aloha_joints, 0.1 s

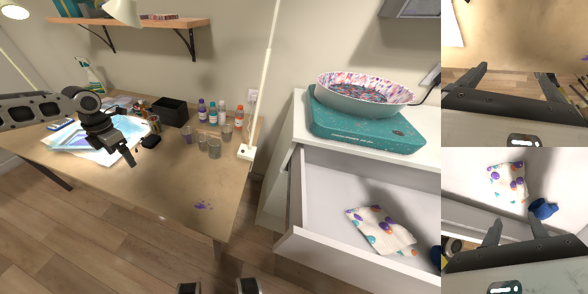R joints 88 120 -87 117 91 -93 -13, 198 -527 961, -3 0 -100, 17 -99 0, 54. L joints 97 54 -109 88 95 -77 -1, 487 316 901, 0 0 -100, -56 -83 0, 110. Torso joints 403. Base. Camera 122 -5 1280, 72 -5 -70, -7 -100 0
[1.697, 0.938, -1.910, 1.530, 1.660, -1.340, -0.023, 1.00, 1.541, 2.095, -1.512, 2.037, 1.595, -1.624, -0.224, 0.49, 0.403, 0.000, 0.000, 0.000]

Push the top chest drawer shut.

[1.698, 0.938, -1.910, 1.531, 1.660, -1.341, -0.023, 1.00, 1.589, 2.240, -1.437, 1.992, 1.610, -1.693, -0.649, 0.39, 0.403, 0.000, 0.000, 0.000]
